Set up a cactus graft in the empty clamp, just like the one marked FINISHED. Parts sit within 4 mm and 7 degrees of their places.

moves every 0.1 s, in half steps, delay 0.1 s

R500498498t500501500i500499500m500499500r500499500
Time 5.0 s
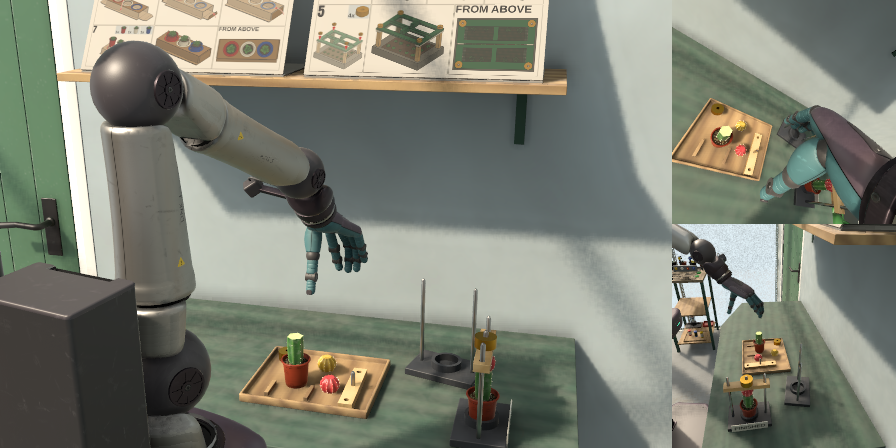C518 R498624559500600500545500589096t515488623i521606624m504606625r487607622l472604602e448531466

R498502500
R495508505500500498500t500503501i500498501m500497500r500497500l500498501
R486522513499502496500t500502501
R480536522497502494500t500503501i500498501m500499500r500499500l501500500
R471548530497502493500t500505501i500497501r500497500l500498501
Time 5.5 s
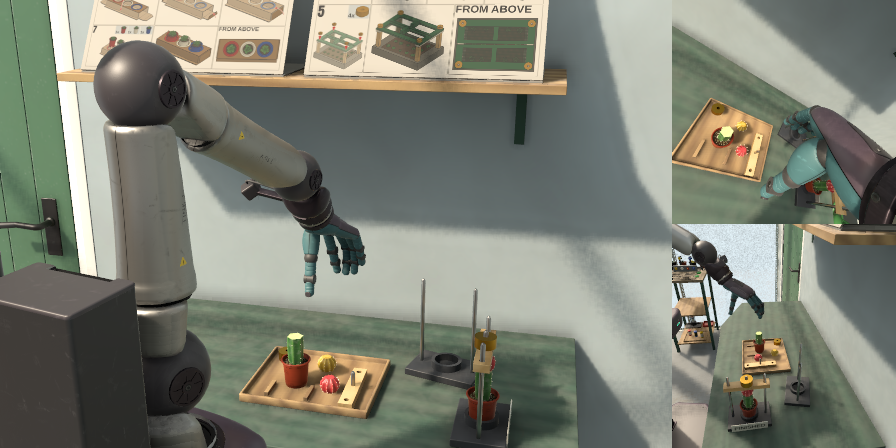C518 R496627561502600499546500589096t515491624i521603625m504604625r488604622l472603603e450531468

R464556535497502493500t500512503i500493502m500498501r500494500l500495503
R460560538497502493500t500504500i500497500m500495500r500495500l500498501
R461562540496504491500t500501499i500498499m500494500r500496500l500499501
R461562540496504491500t500498499i500499499r500496500l500496502
R461562542496504491500t500500499i500497500m500495500r500495500l500496502
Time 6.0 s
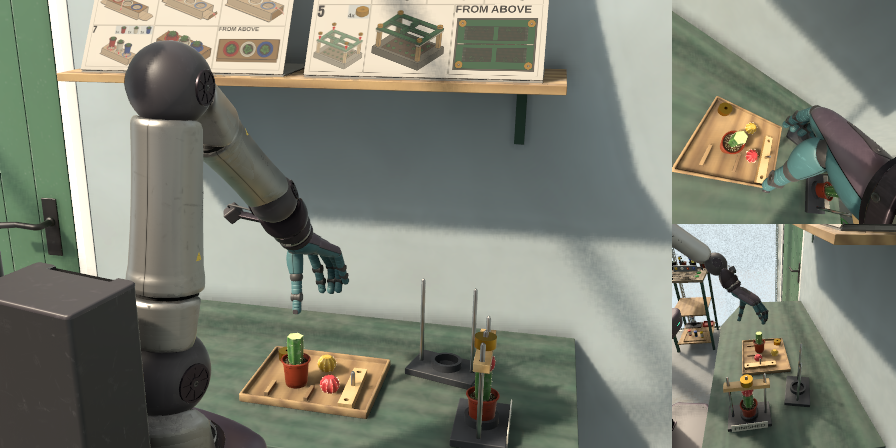C518 R490638568507600496547501588085t515498626i521598626m504598625r488597622l472599605e455532476

R463560540496504491500t500501499i500495500m500495500r500495500
R464558537496502491500m500495500r500496500l500496502
R471548530498502492500t500503500i500496500m500496500l500497501
R478534523499502494500t500504500
R486520513m500499500
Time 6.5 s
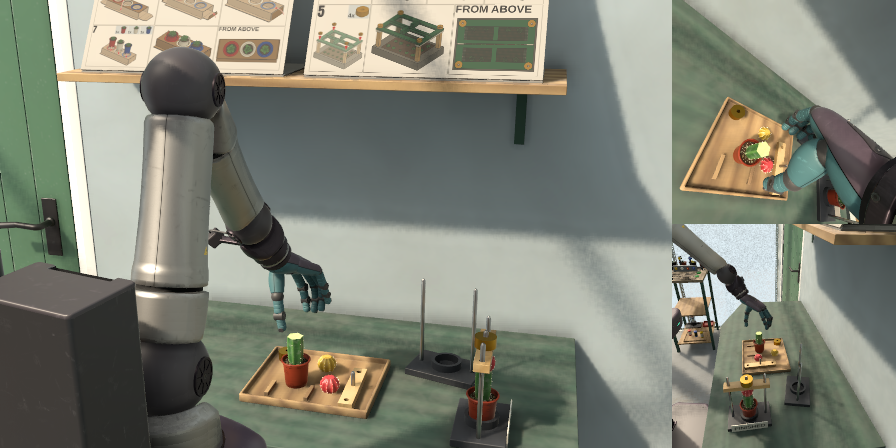C518 R483650576513599493549500587077t515500625i521591626m504591625r488591622l472592608e456535491

Rt500514500i500493500m500496499
Rt500504500i500498500m500498500
R502500498t500512500i500493500m500496500
Rt500494500i500504500m500502501l500499500
Rm500502500
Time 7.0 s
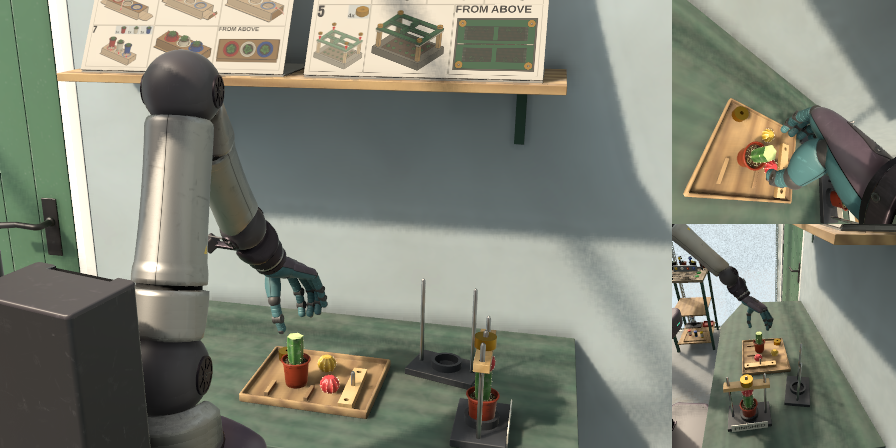C518 R482652577514599492550500587059t515512625i521585626m504588625r488591622l472592608e455536495

Rl501499501
hold
R501498496
R501496494l500501500
hold
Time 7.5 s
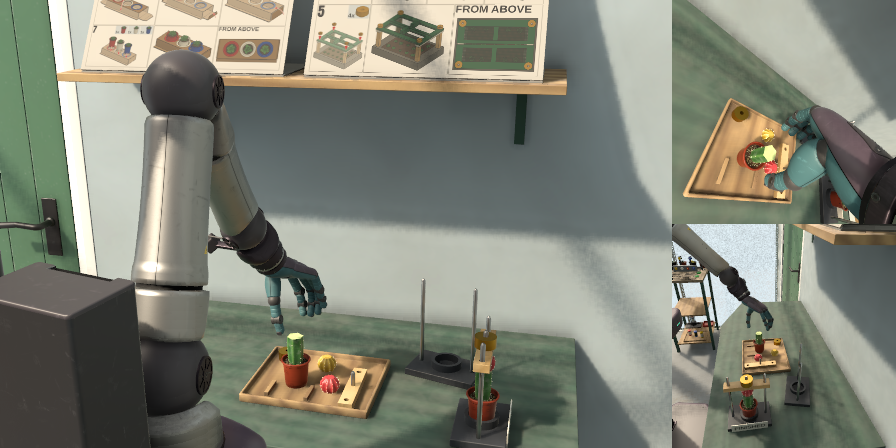C518 R482652577514599492549500587072t515504625i521591626m504590625r488591622l473591608e455536495

hold
hold
R502502498
R502512498
R500528498
R500552498
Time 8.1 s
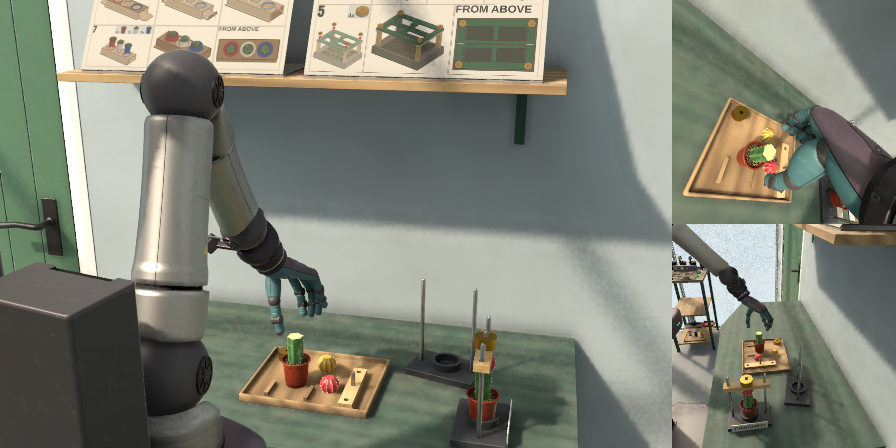C518 R482652577514599492549500587072t515504625i521591626m504590625r488591622l473592608e455536495

R498574498t500498500i500501500
R500588498t500503500i500499500m500499500e486534576
R500588498t500503500i500497500m500497500r500497500l500498501
R499568496
R499544496t500500499i500501500m500499500r500496500l500497501
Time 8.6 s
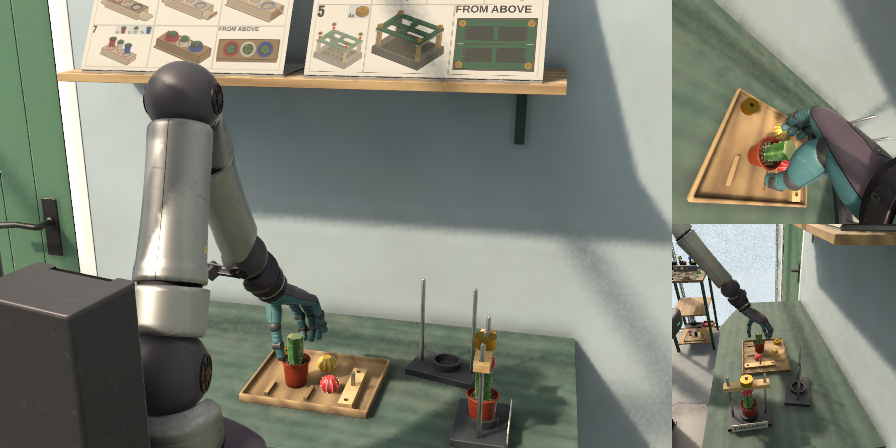C518 R482666577514599492549500587069t515505625i521590626m504589625r488590622l473591608e453542507

R499524496t500505500i500498500m500498500
R502512498t499500500i500500499m500499500
R502506498t500505500i500496500m500497500
Rt500501500i500501500m500499500
Rt500506500i500498500m500498500
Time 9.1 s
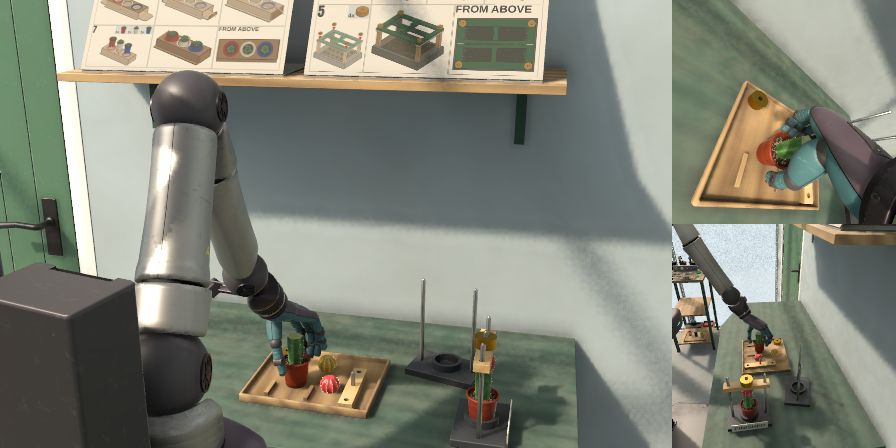C518 R482673577514599492549500587064t515508625i521587625m504586625r488586622l473589609e453545512

Ri500494500m500494500r500494500l500496500
Rt500510500i500488500m500488500r500488500l500490500
Rt500503500i500489500m500493500r500489500l500490500
Rt500498500i500495500m500501500r500495500l500498499
Rt500503499i500500499m500499499r500497500l500496500
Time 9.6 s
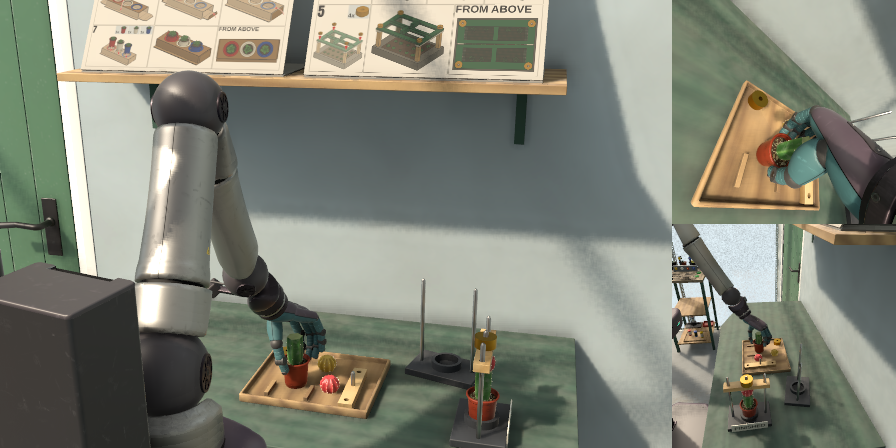C518 R482673577514599492549500587049t515514625i521578626m504578626r488576622l473579610e453545513

Rt501510499i500499500m500498500
Rt501514498i500497499m500496499
Rt500511499i500495500
Rt500511499i500493499m500494499r500498500l500498500
hold
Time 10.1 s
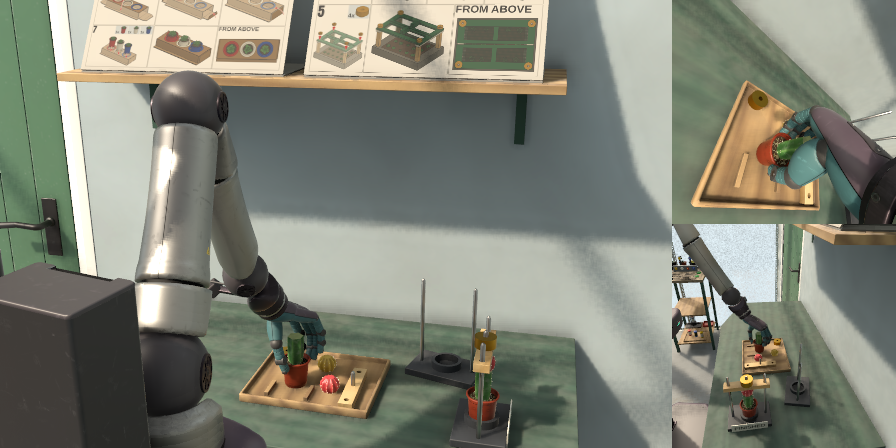C518 R482673577514599492549500587047t516516624i521578625m504579625r488573622l473575610e453545513

hold
R500486498
R502470498
R506438499
R514410499
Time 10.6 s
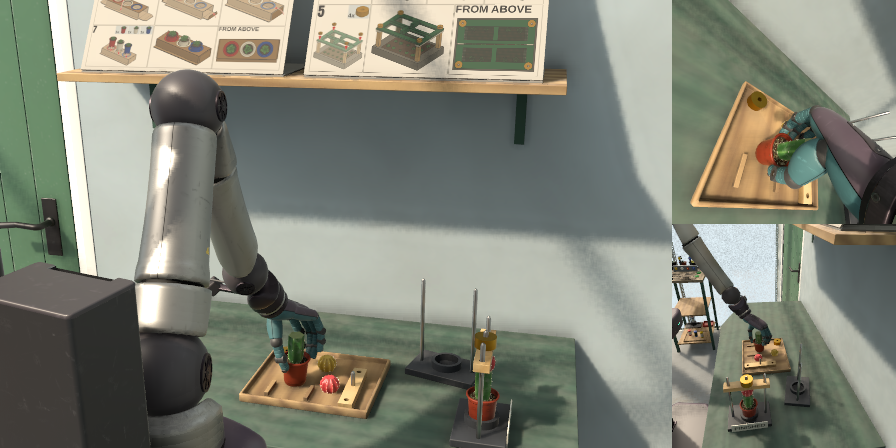C518 R482671577514599492550500587047t516516625i521577625m504578626r488571622l473574610e453544511

R531386502
R552376504
R575380510
R592390513
R609404514
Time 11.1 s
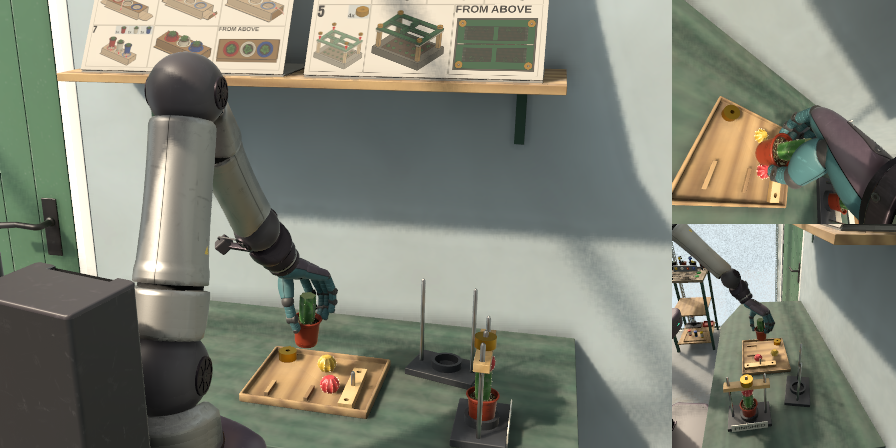C518 R491648578514599493550500587047t516516625i521577625m504578626r488571622l473574610e458536493

R619414516
R627426516
R634436519
R638444518
R640448520
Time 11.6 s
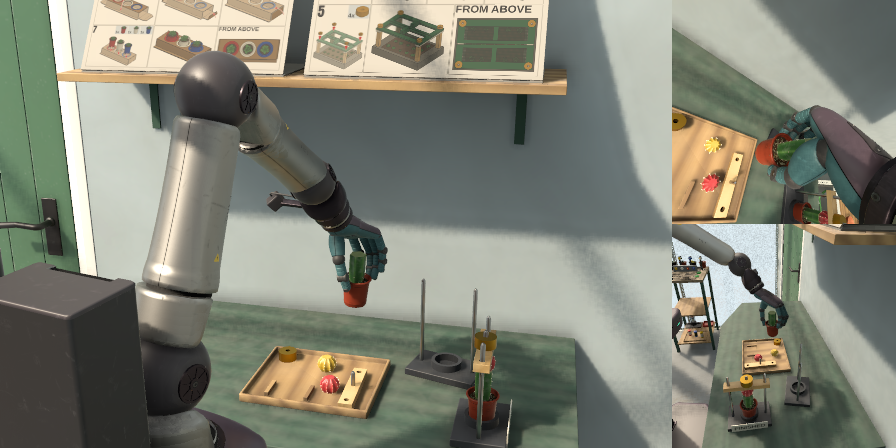C518 R513633582513599492550500587047t516516625i521577625m504578626r488571622l473574610e467537490

R640452518
R640456520e584536514
R634468519e585542516
R621480515
R592496511
